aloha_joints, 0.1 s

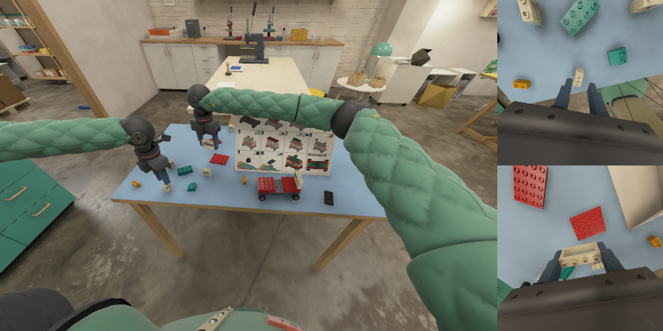R joints 88 4 -88 88 -93 91 -81, 718 252 101, 1 1 -100, -28 -96 -1, 63. L joints 115 77 -123 135 87 -80 30, 525 378 71, 0 -1 -100, -44 -90 1, 30. Torso joints 557. Base. Head 6 43. Camera 144 16 541, 72 7 -69, 11 -99 0
[2.012, 1.350, -2.150, 2.360, 1.526, -1.393, 0.528, 0.27, 1.530, 0.076, -1.541, 1.530, -1.628, 1.583, -1.407, 0.57, 0.557, 0.000, 0.000, 0.000, 0.107, 0.751]

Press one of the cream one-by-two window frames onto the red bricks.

[2.012, 1.350, -2.150, 2.359, 1.526, -1.394, 0.528, 0.27, 1.524, 0.177, -1.536, 1.689, -1.622, 1.596, -1.061, 0.48, 0.557, 0.000, 0.000, 0.000, 0.108, 0.751]
